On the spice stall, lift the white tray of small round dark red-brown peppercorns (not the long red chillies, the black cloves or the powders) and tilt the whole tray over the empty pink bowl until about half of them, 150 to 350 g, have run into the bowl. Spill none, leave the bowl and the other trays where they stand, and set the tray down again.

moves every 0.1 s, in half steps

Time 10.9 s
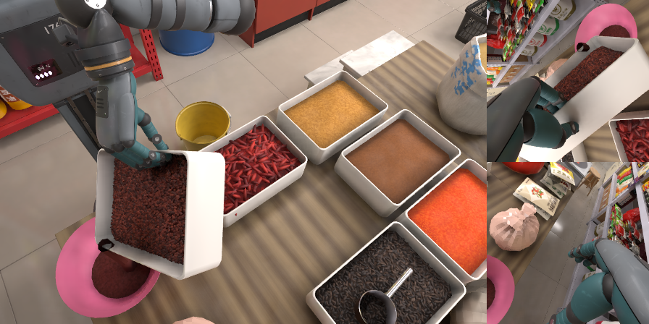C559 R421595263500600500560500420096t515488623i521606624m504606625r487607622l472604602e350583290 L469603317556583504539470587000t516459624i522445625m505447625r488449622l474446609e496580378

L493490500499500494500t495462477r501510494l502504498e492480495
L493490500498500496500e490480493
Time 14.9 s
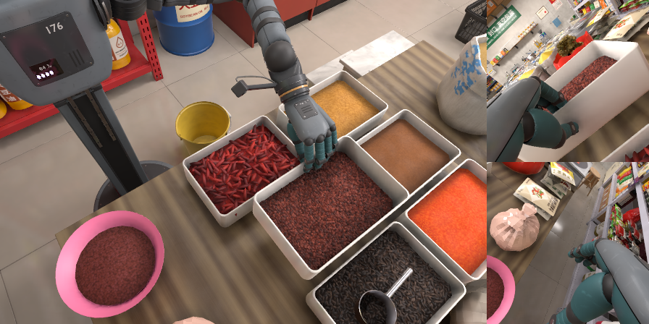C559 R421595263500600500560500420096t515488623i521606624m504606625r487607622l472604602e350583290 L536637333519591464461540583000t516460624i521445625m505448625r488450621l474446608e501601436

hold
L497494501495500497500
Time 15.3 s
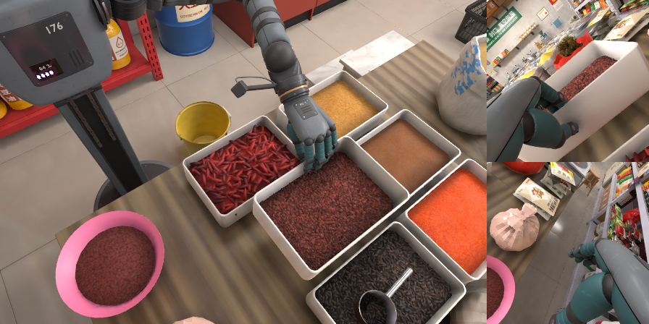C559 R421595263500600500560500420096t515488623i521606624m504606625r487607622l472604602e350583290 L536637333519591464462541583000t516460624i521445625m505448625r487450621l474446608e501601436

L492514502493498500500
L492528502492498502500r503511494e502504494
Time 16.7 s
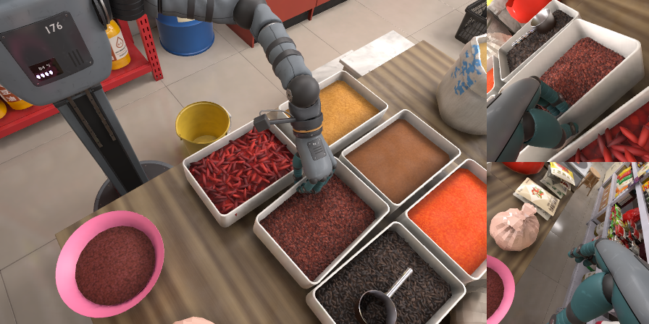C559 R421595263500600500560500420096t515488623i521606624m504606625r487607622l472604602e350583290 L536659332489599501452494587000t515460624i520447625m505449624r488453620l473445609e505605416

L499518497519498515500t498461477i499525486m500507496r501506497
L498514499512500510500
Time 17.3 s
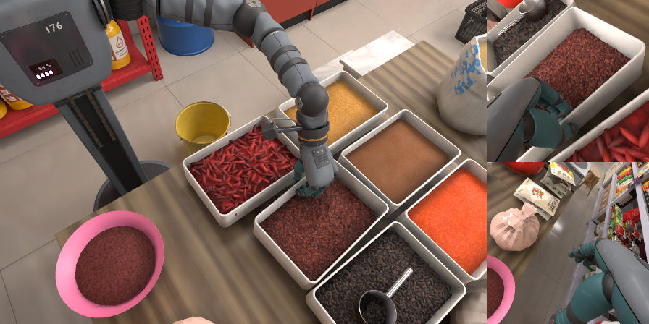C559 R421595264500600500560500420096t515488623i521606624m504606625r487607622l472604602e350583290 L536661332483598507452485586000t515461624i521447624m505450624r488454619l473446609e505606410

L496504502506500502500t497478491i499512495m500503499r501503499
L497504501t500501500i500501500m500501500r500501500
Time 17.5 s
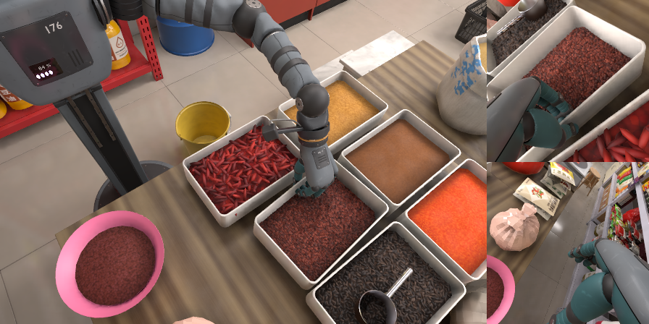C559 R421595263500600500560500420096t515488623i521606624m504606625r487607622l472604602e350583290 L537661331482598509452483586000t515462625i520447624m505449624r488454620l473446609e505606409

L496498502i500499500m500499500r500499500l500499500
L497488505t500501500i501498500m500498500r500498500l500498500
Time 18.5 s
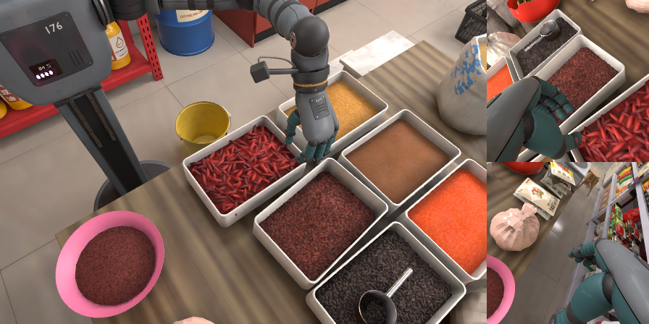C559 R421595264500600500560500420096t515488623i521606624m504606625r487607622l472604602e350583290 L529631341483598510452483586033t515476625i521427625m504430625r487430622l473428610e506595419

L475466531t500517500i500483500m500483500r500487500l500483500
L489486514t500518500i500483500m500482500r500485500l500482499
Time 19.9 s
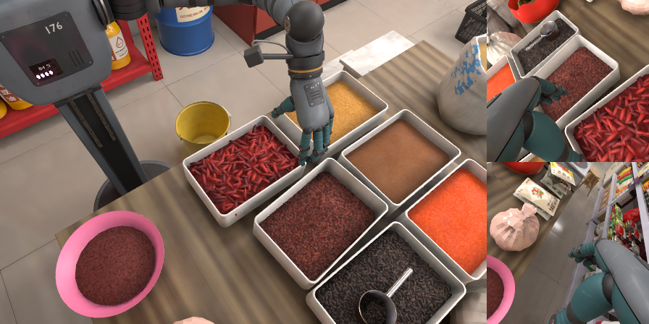C559 R421595263500600500560500420096t515488623i521606624m504606625r487607622l472604602e350583290 L527629344482598510452483586096t515513623i521395624m504394625r487393621l472396602e505594422

hold
hold
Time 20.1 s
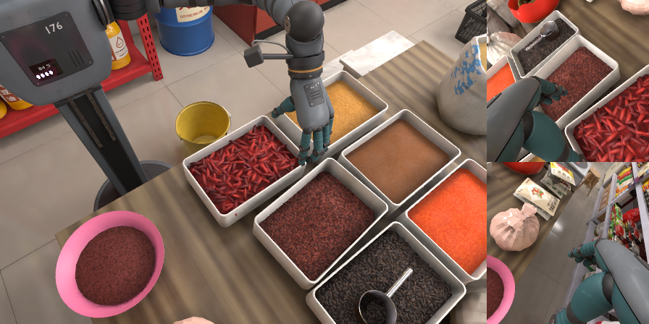C559 R421595263500600500560500420096t515488623i521606624m504606625r487607622l472604602e350583290 L527629344482598510452483586096t515513623i521395624m504394625r487393621l472396602e505594422

done
